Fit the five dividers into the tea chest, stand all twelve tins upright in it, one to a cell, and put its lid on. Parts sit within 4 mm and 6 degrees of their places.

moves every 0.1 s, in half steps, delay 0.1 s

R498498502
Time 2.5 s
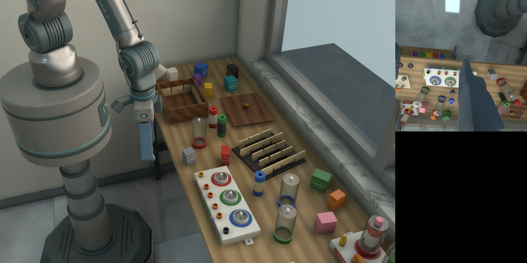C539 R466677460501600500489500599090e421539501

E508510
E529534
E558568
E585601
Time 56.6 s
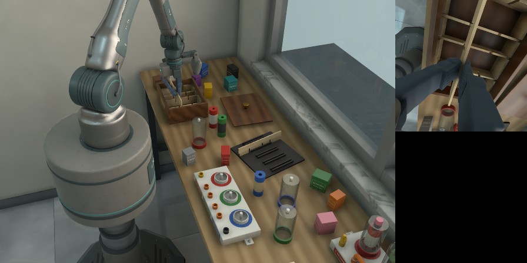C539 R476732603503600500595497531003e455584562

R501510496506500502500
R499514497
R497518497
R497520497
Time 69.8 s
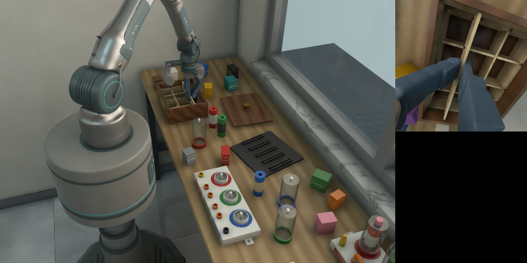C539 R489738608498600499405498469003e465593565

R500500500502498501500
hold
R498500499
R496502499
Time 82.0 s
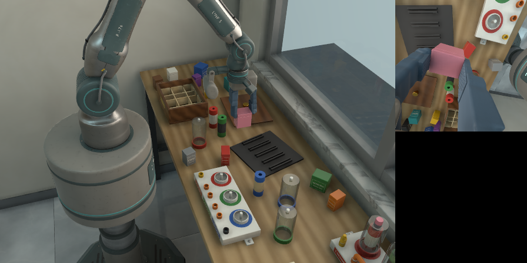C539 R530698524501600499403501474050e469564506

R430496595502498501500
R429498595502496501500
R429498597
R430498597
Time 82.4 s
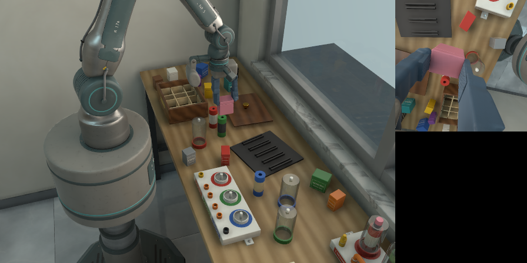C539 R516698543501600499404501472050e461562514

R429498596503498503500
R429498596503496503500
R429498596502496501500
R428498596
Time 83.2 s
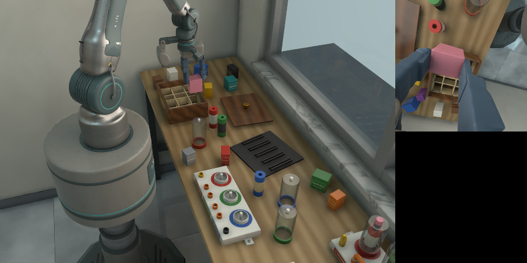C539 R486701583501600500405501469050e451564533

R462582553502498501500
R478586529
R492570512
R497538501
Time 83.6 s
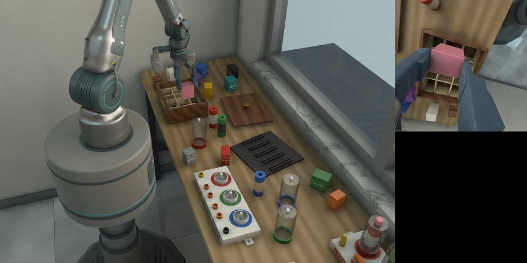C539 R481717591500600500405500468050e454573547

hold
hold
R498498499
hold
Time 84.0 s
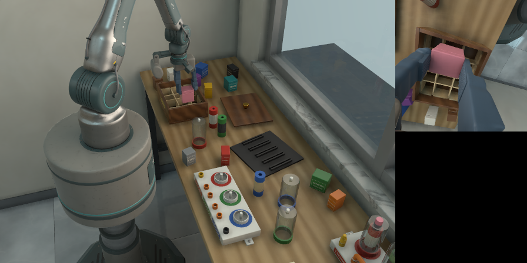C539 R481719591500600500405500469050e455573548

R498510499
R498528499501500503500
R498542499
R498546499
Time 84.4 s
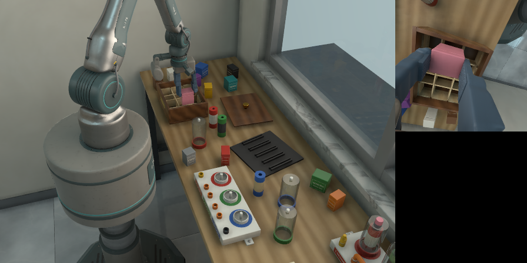C539 R481724591499600501405499469050e458577551

R496544499
R496544499
R499542497
R498540499
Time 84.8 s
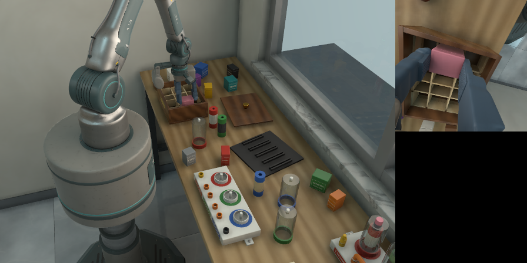C539 R481732591499600500405499469050e460581556

R498530499500500500510
R498514499500500500507
hold
R499496497
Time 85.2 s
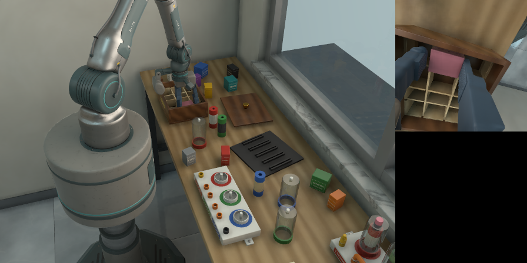C539 R481738591499600500405499469057e462586560

hold
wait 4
R497496495
R498496493
hold
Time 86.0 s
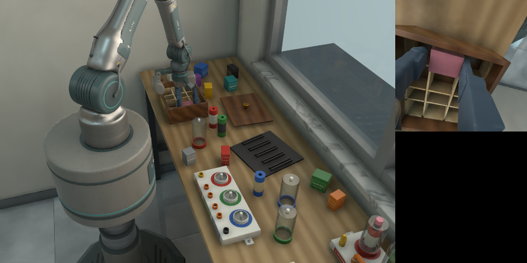C539 R481738591499600500405499469057e462586559

R499498497
hold
hold
R497464497
R499430496501500498508
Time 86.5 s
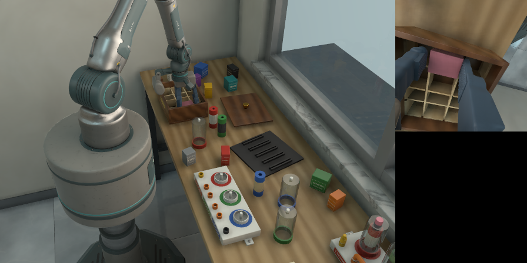C539 R481738591499600500405499469057e462586559

R511406487501504498500
R528410471498508499500
R557440451498512499500
R578476434498518499500
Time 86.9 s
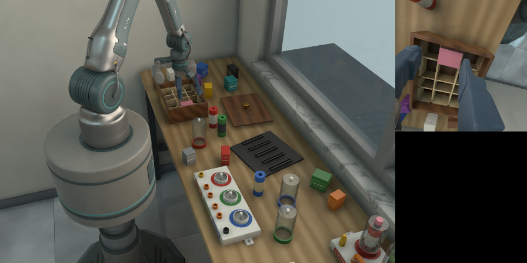C539 R484720587500600500404500472065e459573545

R590498421498520499500
R593500421500522500500
R591498420500520500500
R590498419498522498500
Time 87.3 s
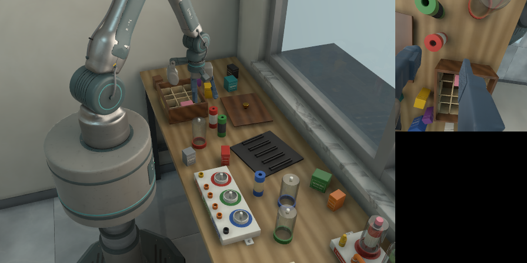C539 R503719572499600501401499486065e469574537

R593498419498522498500
R593500420498520498500
R594500420498520498500
R593500421498520498500
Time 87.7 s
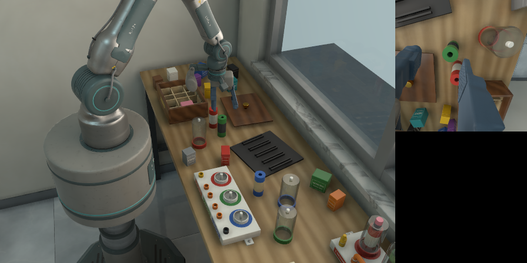C539 R521719556499600500400499500065e479576528

R593498420500522498500
R592500421500522498500
R593498421498522498500
R592498421498520498500
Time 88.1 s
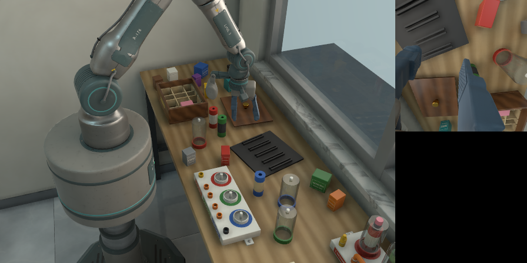C539 R540719541500600501401500514065e488579519

R592498421500520498500
R592500420500522498500
R592500422498522499500
R592500422498520499500
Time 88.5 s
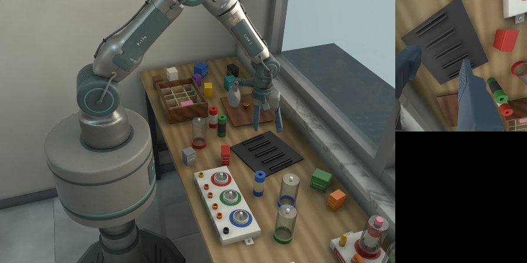C539 R556719527500600501404499527065e495584512

R593498423499520498500
R593498421499520498500
R591498422499522498500
R590500422499522498500
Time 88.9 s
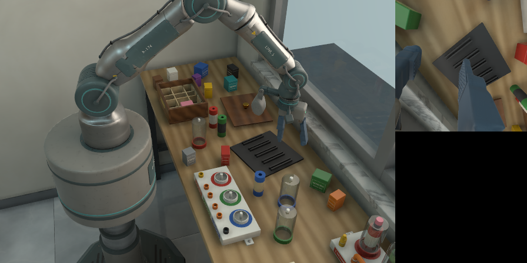C539 R578719509499600500409499542065e506595502

R590504424499520498500
R584512429499518498500
R561530450499514498500
R532544472499508498500
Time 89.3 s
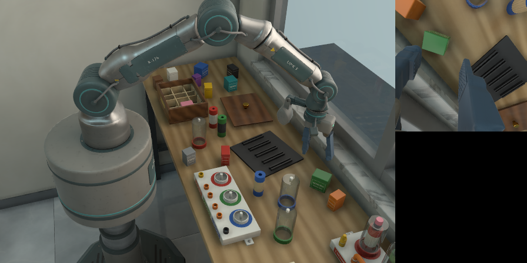C539 R595721494499600500416499554065e515609494

R507534493
R500512500
hold
hold
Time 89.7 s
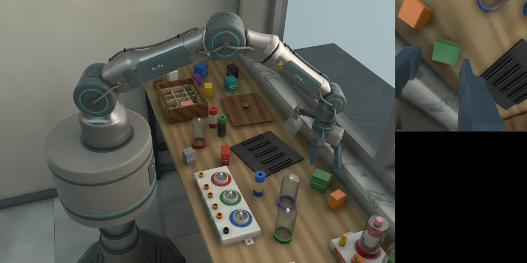C539 R598727492499600500417499556065e517612494

hold
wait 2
R497498502
hold
R497498502
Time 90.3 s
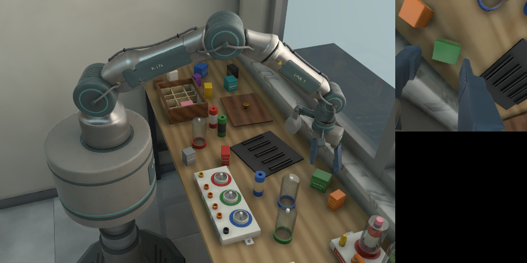C539 R598727492500600500417500556065e517612494

hold
hold
R499516498
R501536497
R501552494
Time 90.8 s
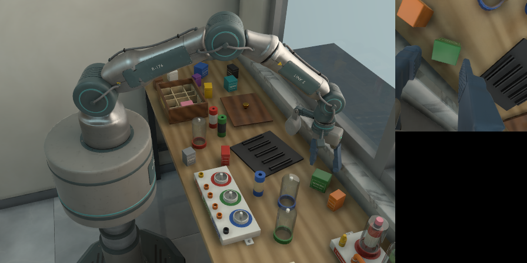C539 R598729492500600500417500556065e517613494

R502550496
R501540497
R499528498
R499514498
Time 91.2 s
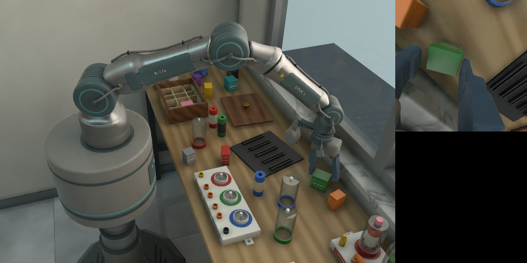C539 R599739492500600500417500556065e520620494

hold
hold
R498496501499500498460
R498496501499500498460
R498496501500500500460
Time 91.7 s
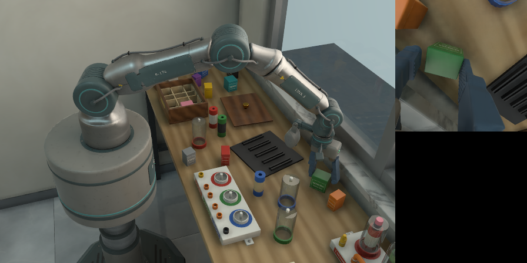C539 R599740491500600500417500556065e521621494

R498496501500500500460
R497498499500500500490
R498498501500500500490
R497498499500500500490
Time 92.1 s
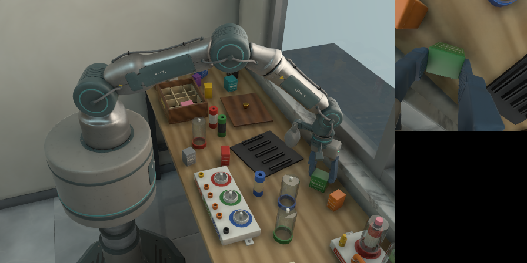C539 R599740491500600500417500556054e521621494

hold
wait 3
R497466502
R495432503
R490398510
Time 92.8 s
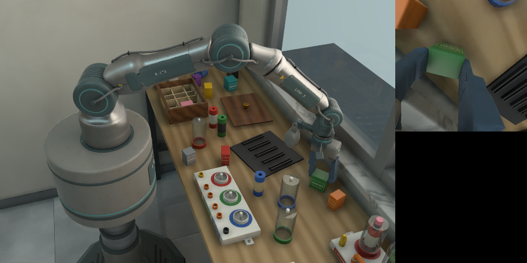C539 R599737491500600500417500556054e519617494

R476392519500502500500
R462396533500506500500
R445410548501508502500
R429434563501510502500
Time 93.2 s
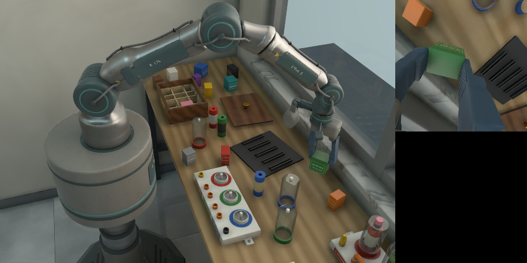C539 R595719495501600500418501557054e513605495

R419454569500510500500
R413476577500512500500
R410488577501512502500
R410496577500512503500
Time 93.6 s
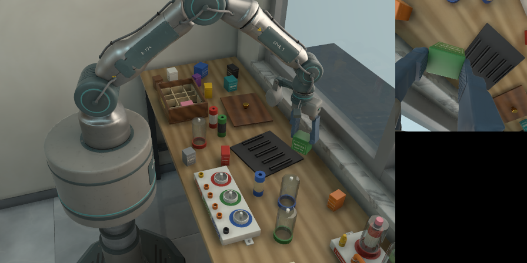C539 R580709508501600500423501563054e502589502

R411498577500512503500
R411496578501512501500
R410496577503512500500
R410496574500512500500
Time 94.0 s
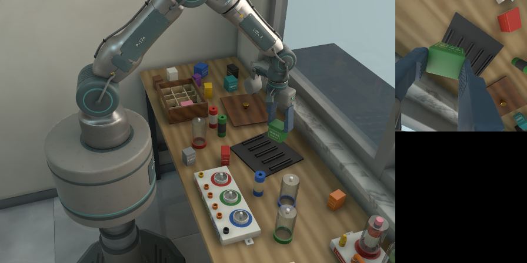C539 R560709526500600500429500571054e490579512

R411498575500512500500
R412498577501512501500
R411496576501514501500
R411496577502512501500
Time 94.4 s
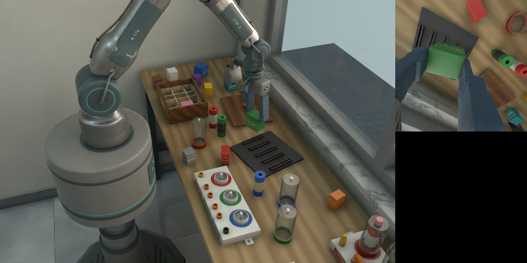C539 R545709540501600500435501576054e483575517

R411496575502512501500
R411498576502512501500
R411498576502512501500
R413498575502512501500
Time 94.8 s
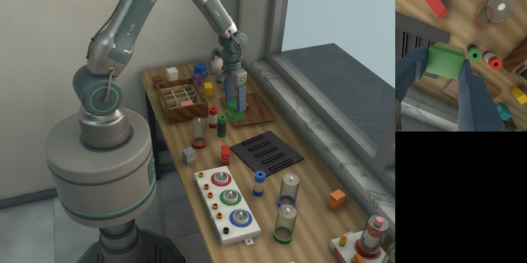C539 R525709557500600500443501582054e472571527

R413496576502512501500
R412496574502512501500
R412496575502512501500
R412498576502512501500
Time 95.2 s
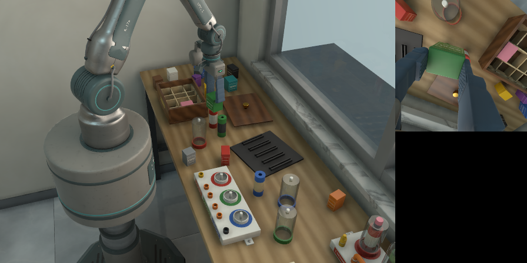C539 R507709573500600500450500587054e463569534

R412498577502512501500
R413496576502512501500
R413496577502512501500
R413496576502512501500
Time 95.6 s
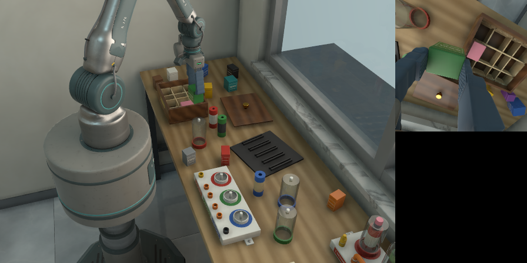C539 R492709586500600500457500590054e457570540

R412500575500512500500
R415512573502512501500
R424528567502512501500
R449544545
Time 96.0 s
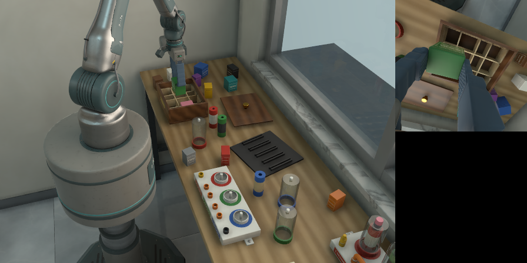C539 R472711603500600500466500594054e447573551

R476550521
R494536504
hold
hold
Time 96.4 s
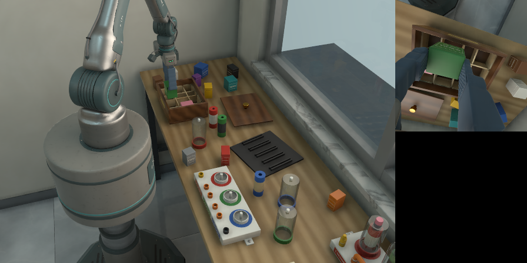C539 R468719608500600500468500595054e448577556

hold
hold
R498498499
hold
R499498497
